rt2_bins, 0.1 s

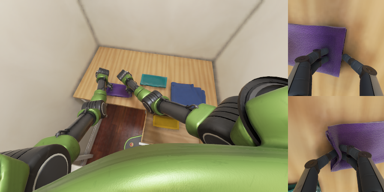R 580 7 843, 6 15 -99, 33 93 16, 3, tips 0 -4 143, 12 16 147, -12 15 146. L 660 217 842, -6 -15 -99, 34 93 -16, 35, tips 0 25 145, 12 -27 147, -12 -26 147. Base. Head -12 64. Camera 95 -12 1712, 43 -9 -90, -21 -98 0

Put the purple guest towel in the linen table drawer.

0 128 128 128 128 128 128 255 128 128 128 128 128 128 128 128 128 127 127 128 128 128 128 207 128 127 128 128 129 128 128 129 128 128 128 128 128 128
